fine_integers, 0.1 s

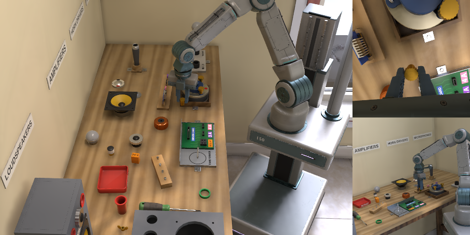R 260 -391 80, 0 -1 -100, -26 97 0, 23. Base. Camera 1470 294 1153, -66 -39 -64, -51 86 0
26017,-39061,8040,4084,-31138,78,2345,0,0,0

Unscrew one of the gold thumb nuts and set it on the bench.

26651,-38736,4940,-2282,-31348,48,0,12,-1,0
